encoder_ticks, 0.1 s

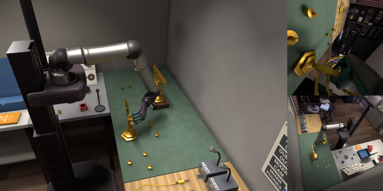R joints -3 88 7 67 143 -92 -83, 376 -45 123, -89 0 -45, 1 -100 -2, 8, tips 16 31 124, 16 63 125, 7 45 63, -10 43 56, -22 42 51. Torso joints 883. Base. Camera 205 -1036 1024, 20 79 -58, 97 -24 0
2014,3052,2131,2815,3676,1003,1101,8,16,31,124,16,63,125,7,45,63,-10,43,56,-22,42,51,883,0,0,2048

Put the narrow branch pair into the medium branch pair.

2014,3052,2131,2816,3676,1004,1102,0,17,47,118,18,46,119,7,44,64,-10,42,56,-21,41,51,884,0,0,2048
